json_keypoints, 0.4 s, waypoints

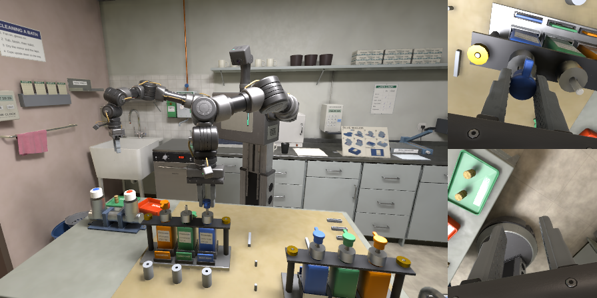R 578 -470 252, 0 1 -100, -25 -97 -1, 38. L 655 263 214, 0 1 -100, 56 -83 -1, 26. Base. Camera 1114 702 553, -75 -61 -25, -63 78 0
{"right": {"points": [578.6, -470.5, 372.4, 585.8, -441.7, 252.6, 571.2, -497.6, 252.2]}, "left": {"points": [655.8, 262.3, 334.0, 668.2, 244.0, 213.9, 642.7, 281.9, 214.2]}, "base": [0.0, 0.0, 0.000]}

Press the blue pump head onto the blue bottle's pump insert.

{"right": {"points": [578.1, -469.7, 373.0, 585.4, -441.1, 253.2, 570.8, -496.9, 252.9]}, "left": {"points": [655.1, 263.6, 331.7, 660.4, 255.9, 211.7, 649.3, 272.5, 211.8]}}
